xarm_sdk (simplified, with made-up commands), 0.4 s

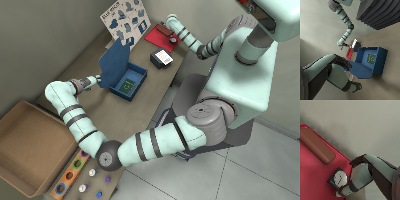R 401 -501 808, 1 -1 -100, -28 -96 1, 75, tips 13 -5 104, 17 83 105, 3 84 105. L 553 225 983, 30 -28 -91, 34 92 -17, 48, tips 13 -9 105, 18 -69 106, 3 -70 105. Base. Camera 173 421 1574, 16 -39 -91, -88 -47 5
right.set_servo_cartesian([400.6, -500.6, 807.9, 179.5, -0.6, -16.2])
right.set_gripper_position(795)
right.move_thumb(12.7, -4.6, 104.2)
right.move_index(17.5, 83.2, 105.1)
right.move_middle(3.4, 83.5, 105.4)
left.set_servo_cartesian([553.0, 224.9, 983.4, -169.3, 21.8, 163.9])
left.set_gripper_position(502)
left.move_thumb(12.8, -9.5, 104.8)
left.move_index(17.6, -69.5, 105.6)
left.move_middle(3.3, -69.9, 105.4)
base.move(0.0, 0.0, 0.0)

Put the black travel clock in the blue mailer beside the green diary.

right.set_servo_cartesian([400.0, -500.4, 769.6, 179.9, 0.0, -16.2])
right.set_gripper_position(799)
right.move_thumb(12.8, -4.9, 104.2)
right.move_index(17.4, 83.3, 105.1)
right.move_middle(3.5, 84.1, 105.3)
left.set_servo_cartesian([553.0, 224.9, 983.3, -169.3, 21.7, 163.9])
left.set_gripper_position(505)
left.move_thumb(12.9, -9.2, 104.8)
left.move_index(17.0, -69.8, 106.0)
left.move_middle(3.3, -70.1, 105.4)
base.move(0.1, -0.2, 0.0)
